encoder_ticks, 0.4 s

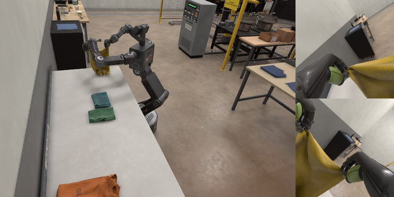R joints 120 -4 -94 98 70 -110 113, 444 67 1111, 29 -16 -94, 89 -32 32, 0, tips 17 43 122, 22 58 126, 4 56 124, -13 52 122, -27 54 109. L joints 97 63 -77 105 77 -56 29, 563 245 1109, 28 -17 -94, -90 29 -32, 1, tips 17 -42 122, 21 -60 126, 4 -56 124, -12 -53 122, -27 -55 109. Torso joints 387. Base. Camera -919 1856 2001, 33 -75 -58, -89 -45 8
3413,1998,981,3157,2848,801,3336,0,17,43,122,22,58,126,4,56,124,-13,52,122,-27,54,109,3148,2768,1176,3237,2923,1415,2377,1,17,-42,122,21,-60,126,4,-56,124,-12,-53,122,-27,-55,109,387,0,0,2048

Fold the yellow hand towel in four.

3539,2038,974,3166,2881,844,3264,0,17,59,115,20,45,121,4,51,122,-13,53,122,-27,55,109,3219,2792,1220,3273,2921,1364,2435,0,18,-58,115,20,-46,120,4,-52,122,-12,-54,122,-27,-55,109,387,0,0,2048
